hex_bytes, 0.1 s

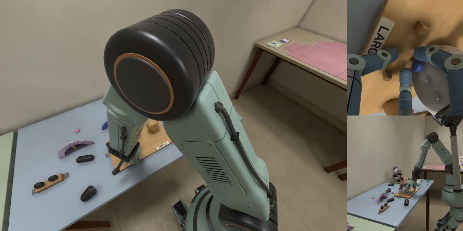R -207 640 269, -21 92 32, -52 -38 77, 26, tips 0 -19 146, 18 11 147, -19 12 147. Base. Head -31 52. Camera 675, 0 79 62, 100 0 0

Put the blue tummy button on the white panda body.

7FB7FC8037A67FD800E1F80081A7F77E47FA7F18267E37F6800800800800800
